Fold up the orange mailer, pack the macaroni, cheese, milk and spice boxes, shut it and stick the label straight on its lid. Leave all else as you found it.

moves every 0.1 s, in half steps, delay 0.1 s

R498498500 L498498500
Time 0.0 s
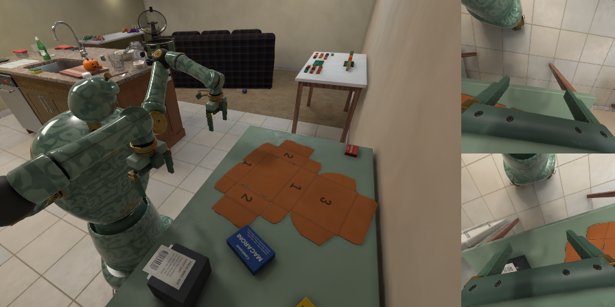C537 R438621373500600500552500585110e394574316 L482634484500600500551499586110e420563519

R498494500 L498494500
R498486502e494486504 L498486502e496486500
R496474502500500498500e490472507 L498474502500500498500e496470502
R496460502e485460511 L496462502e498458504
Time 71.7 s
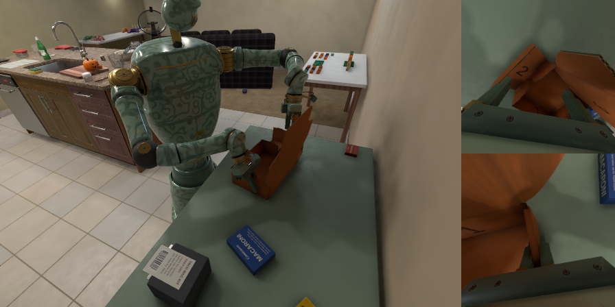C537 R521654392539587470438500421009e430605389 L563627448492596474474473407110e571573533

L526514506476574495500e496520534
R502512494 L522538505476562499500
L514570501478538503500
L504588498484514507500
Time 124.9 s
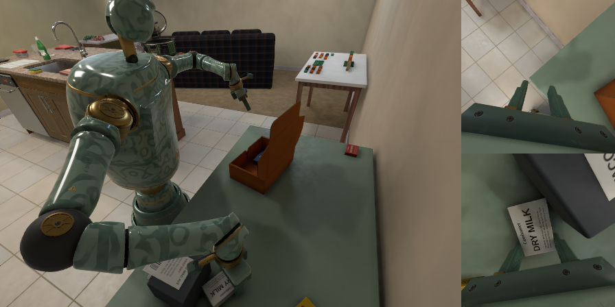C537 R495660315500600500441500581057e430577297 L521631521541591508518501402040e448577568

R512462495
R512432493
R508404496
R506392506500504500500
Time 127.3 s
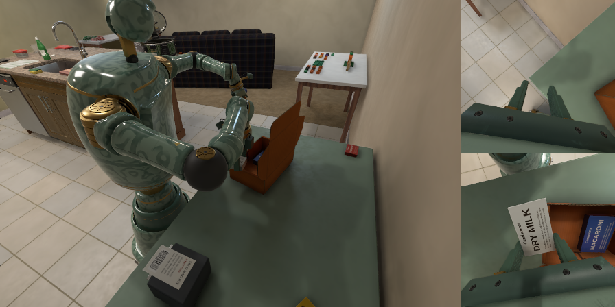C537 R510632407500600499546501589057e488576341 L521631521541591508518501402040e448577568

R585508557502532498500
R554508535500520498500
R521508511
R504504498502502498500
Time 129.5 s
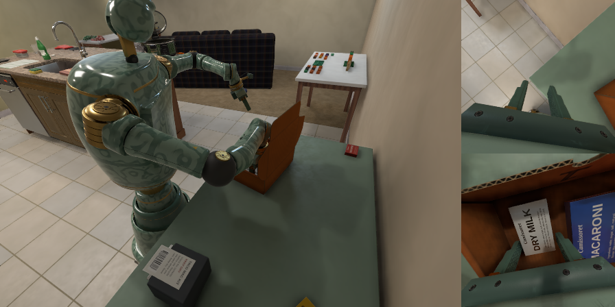C537 R523658417500600500562500579069e489593354 L521631521541591508518501402040e448577568

R500454500 L476500537498488504511
R500410500 L452498575496474506521
R494390500 L439496592494468506500
R484398499 L441498590494470508511
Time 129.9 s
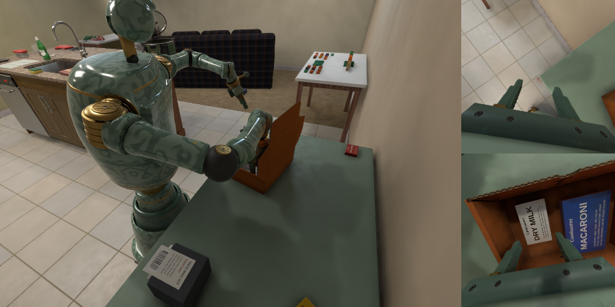C537 R522641417500600500562500579069e491583352 L511631536536593512535499406072e436572572

R461414492 L443500589497470510500
R433436488e492460462 L443500589496468508511
R409462483 L443498589494468508500
R397484484 L441498590494470508511
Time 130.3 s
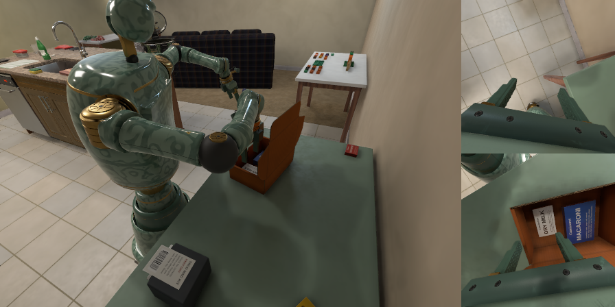C537 R510629415501600500562500579069e490574345 L501631553528595516553498415083e420566573

R395496482 L443500589496470508500
R401498484500502502500 L443500589496470508511e450482493
R437498490 L443498587494468508500e453486493
R476500495500500502500 L447498581494470508500e466490494
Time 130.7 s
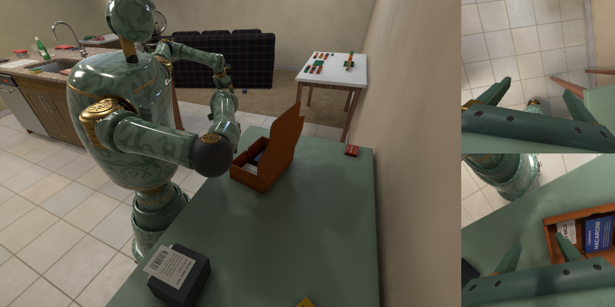C537 R491629412501600500562499578069e488571339 L489631572518597517571499430105e409561572

L467498552498482506500e478490495
hold
hold
hold
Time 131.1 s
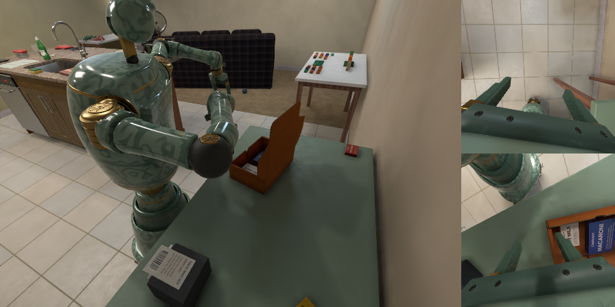C537 R491629411500600500562500578069e488571339 L485631579514597518577500436105e406560571

L498500500
hold
R500500502
L500500500
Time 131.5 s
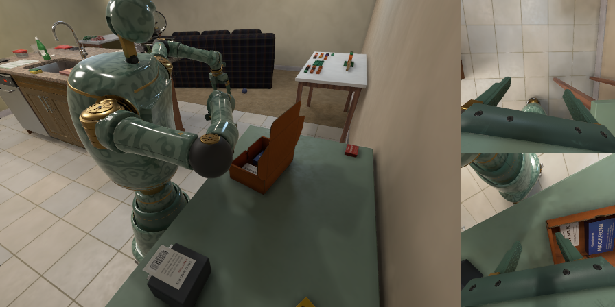C537 R491629412500600500562500578069e488571339 L484631579514597518577501436105e406560571

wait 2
L500500500
hold
B500501498
B500504492
B499508484
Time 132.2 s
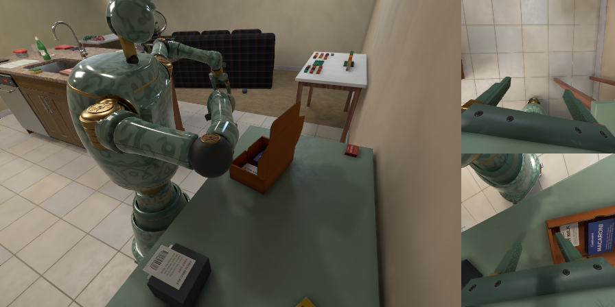C537 R491629412500600500563500578069e487571339 L486631579514597518576501435105e408560572

B498512475
B498516466
B498521457
B498525450
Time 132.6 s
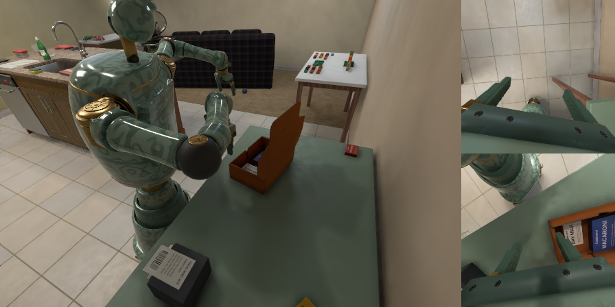C537 R487629410500600500570500571069e477571338 L499631577516597516569501428105e420560577

B498528443
B498530437
B498533431
B498535427
